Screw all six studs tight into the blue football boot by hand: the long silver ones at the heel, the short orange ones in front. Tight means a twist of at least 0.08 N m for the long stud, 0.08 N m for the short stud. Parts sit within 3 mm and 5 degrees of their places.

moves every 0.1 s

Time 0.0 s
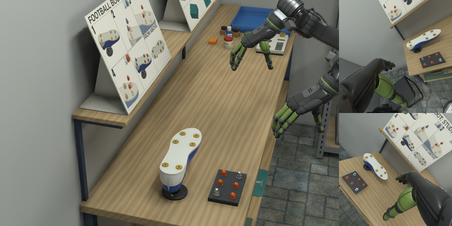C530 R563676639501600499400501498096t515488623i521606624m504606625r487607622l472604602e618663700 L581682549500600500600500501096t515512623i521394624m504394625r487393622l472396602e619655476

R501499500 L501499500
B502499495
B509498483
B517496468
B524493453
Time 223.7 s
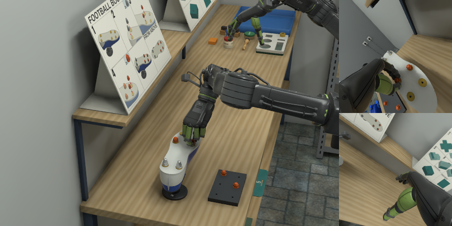C530 R565676696501600499408501539096t515488623i521606624m504606625r487607622l472604602e641663729 L515732615500600500560500580010t515466624i524442625m507440625r490460566l479461559e543660564

L501499498500534500500t501486495m499506497l501499497
L500499498501543500500i499507497m499507497r500500497
L500498498501547500500t500487496r500500497l501499497e501494461
L500498498500549500500m500506498
L500498499500550500500i499506498r499500497l500500498e505498457
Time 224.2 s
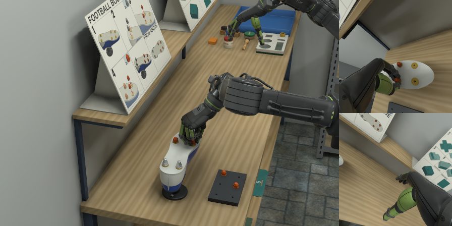C530 R565676696500600499408501539096t515488623i521606624m504606625r487607622l472604602e641663729 L516732615501600500599499513008t516465624i524443625m506441624r491460561l479460555e544657546

L500498499500550500500t500486495r499500497l500500498
L500498498501548500500e509502460
L500499498501545500500t499487496i499505499m500505498r500499497l500499498
L500499499501542500500e507500478
L500499499501537500500t499488496
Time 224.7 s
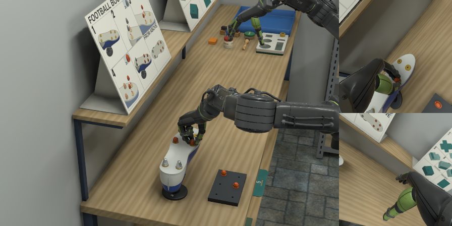C530 R565676696501600499408501539096t515488623i521606624m504606625r487607622l472604602e640663729 L516732615501600499573499432008t515465624i524443625m506441625r490459557l479459552e548657527

L499499499501531500500t499490496i499504498m500504498r500499499l500499499
L499499499500529500500t499491497r500498499
L499499500500529500500t499492498i499503499m500503499e498523492
L499498500501529500500t499489497i499504499m500504499e496537493
L499498499501530500500t499486495m500505498e495539499
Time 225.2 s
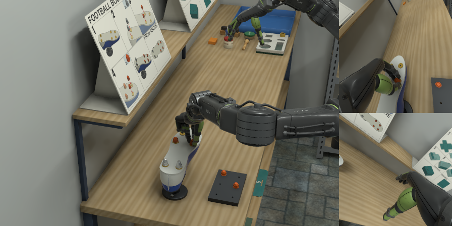C530 R565676696500600499408501539096t515488623i521606624m504606625r487607622l472604602e640663729 L516732615500600500524500403008t515466624i524444625m506441625r490457556l478458551e548666523

L499499499500534500500t499487496e494538507
L499499499500541499500t498489496m500504498
L499499500500546499500t498491497
L499500500500548499500t498492497
L500499500500540499500
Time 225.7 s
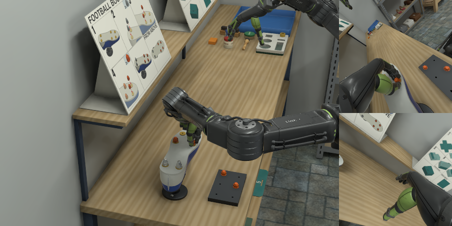C530 R565676696501600499408501539096t515488623i521606624m504606625r487607622l472604602e640663729 L515732614500600500449500414008t515465624i524443625m506441625r490457556l478458551e544679535

L500499500500521499500t498491497
L500499500500506500500t498489496
Lt498488496i499505498m500505498
Lt498487496
L500499501500498500500t499493498i499503499m500503499
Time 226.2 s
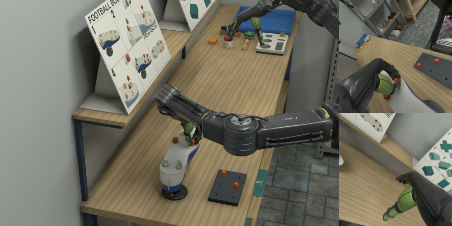C530 R565676696501600499408501539096t515488623i521606624m504606625r487607622l472604602e641663729 L515732614500600500434500425008t515465624i524443625m506441625r490457556l478458551e542680540

L500499501500496500500t500499500i499500500m500501500
L500499500500486500500t500502500i500498500m500498500
L500499500499467500500t500504500i500496500m500496500e507494470
L500499500500454500500
Re500500500 L501499500501453500500e510484467
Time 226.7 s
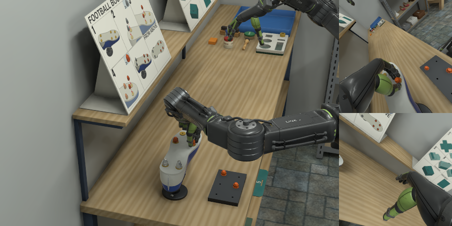C530 R565676696501600499408501539096t515488623i521606624m504606625r487607622l472604602e641663729 L515732615500600499472499404015t515469624i524439625m506437625r490457556l478458551e545678529

L501498500501456500500m500501500e508471479
L501498500501462500500m500501500e506462491
L502498500501467500500
L502499500500470500500i500497500r500500503l501502502e503474503
L501499500500470500500m500499500r500501504l501503503
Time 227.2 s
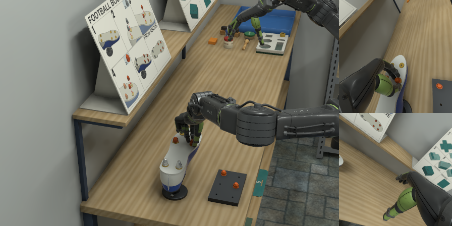C530 R565676696501600499408501539096t515488623i521606624m504606625r487607622l472604602e641663729 L516732615500600500540500408016t515469624i524439625m506438625r490457556l478459551e549662523

L501498500500469500500i500498500r500502507l500501504e500483509
L501499500500469500500l500501503
L501499500500468500500r499500504
L500499500501461500500r500500502l500500502e494497521
L500498501501455501500r500500502l500500502
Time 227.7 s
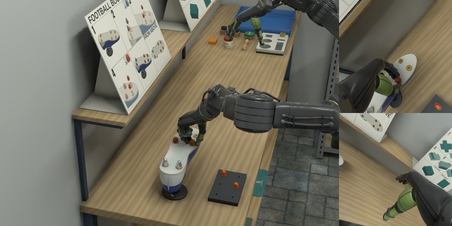C530 R565676696501600499408501539096t515488623i521606624m504606625r487607622l472604602e641663729 L516732614501600500586499449018t515469624i524437625m506437625r490459564l478461556e547657530

L501498501500451501500
L501499501500448500500l501500502e492497547
L501500500500447500500r500501501
L501499499499447500500l500500502e497502549
L501500499499448499500l500500501
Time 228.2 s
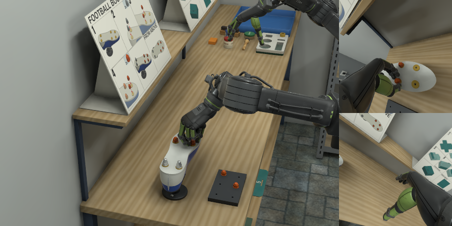C530 R565676696501600499408501539096t515488623i521606624m504606625r487607622l472604602e641663729 L515732615499600500591500541018t515470624i524437625m506437625r490460566l479461559e544656553

L502499499500450499500
L502500499500467499500
L502500499
L501499498500498500500
L501499498
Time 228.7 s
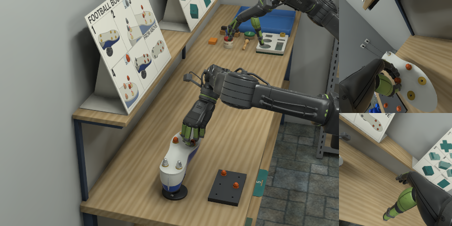C530 R565676696501600499408501539096t515488623i521606624m504606625r487607622l472604602e641663729 L515732615500600500561500579018t515470624i524437625m506437625r490460566l479461559e543660563

hold
Lt500496500i500504500m500504500
L500499499500501500500i500505500
Lt500496500i500505500m500504500
L501499498500502500500i500501500m500501500
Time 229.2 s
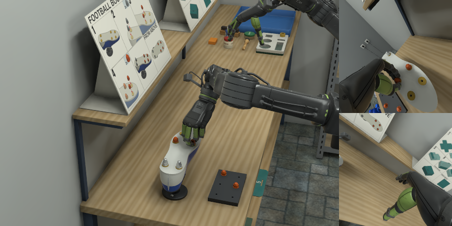C530 R565676696501600499408501539096t515488623i521606624m504606625r487607622l472604602e641663729 L515732615500600500561500579012t515467624i524441625m506440625r490460566l479461559e543660563

L501499499500505500500t500493498i499502499m500503499r500499498l500500499
L501499499500515500500t501488496i499504498m500505498r500500497l501500497e500495491
L501499498500527500500t501487495i499505498m500506497
L500499498500538500500t500487496i499506498m500508497r500500497e500492472
L500499499500544500500r500500497l501500498
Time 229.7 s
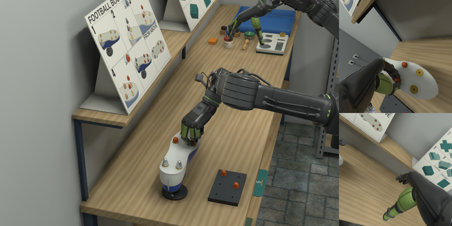C530 R565676696501600499408501539096t515488623i521606624m504606625r487607622l472604602e641663729 L516732615500600500587500550008t516465624i523443625m507441625r490460563l479461557e543657555

L500498499501547500500m499506498l500500498e503495460
L500499499501548500500i499504499r500500497l500500498
L500499499500548500500l500500498e506502457
L500499498500548500500
L500499498500546500500r500499497l500499498e508504467
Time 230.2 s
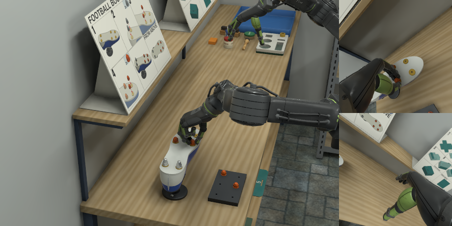C530 R565676696500600499408501539096t515488623i521606624m504606625r487607622l472604602e641663729 L516732615500600499593499462008t516465624i523443625m506442625r490460559l479461554e546657533

L500499498500544500500e508498476
L500499499500539499500
L500499499501533499500e503499493
L499499499501530500500t499487496r499499499l500499499e500510494
L499499499501529500500e497527492
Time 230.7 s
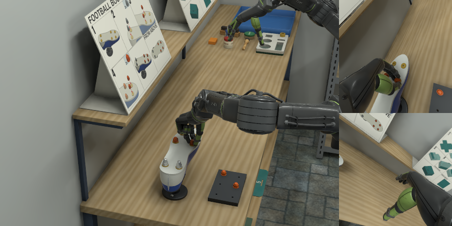C530 R565676696501600499408501539096t515488623i521606624m504606625r487607622l472604602e641663729 L516732615500600499546499411008t516465624i523443625m506442625r490459557l479460552e549658525

L499499499501530500500e495539494
L499499499500532499500t498487496r500498499l500499499e495541499
L499499499500535499500e493539509
L499500500500541499500
L499500500500546499500t497489496m500504498
